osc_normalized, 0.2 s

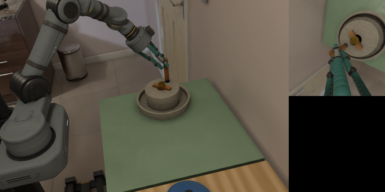R 586 371 966, 59 -6 -81, -48 -83 -29, 25. Camera 363 -666 1593, 9 80 -60, 97 -19 -11

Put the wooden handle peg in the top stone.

[-0.001, 0.002, -0.032, 0.000, 0.000, 0.000, 1.00]
